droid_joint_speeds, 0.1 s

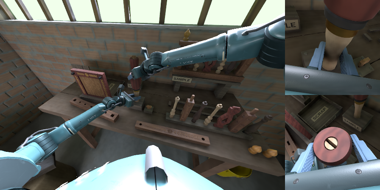R joints 115 8 -123 85 -102 23 54, 592 94 251, 56 52 -65, 67 -74 -1, 71. L joints 33 35 -47 90 -121 21 -13, 594 91 85, 70 -63 -34, -67 -74 0, 29. Torso joints 384. Base. Camera 111 8 539, 74 7 -67, 9 -100 0

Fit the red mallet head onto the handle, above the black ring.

[-0.20, 0.16, 0.23, -0.10, 0.65, 0.02, -1.17, 0.44, 0.00, 0.01, 0.00, 0.01, -0.01, 0.00, 0.01, 1.00, 0.000, 0.000, 0.000, 0.00]
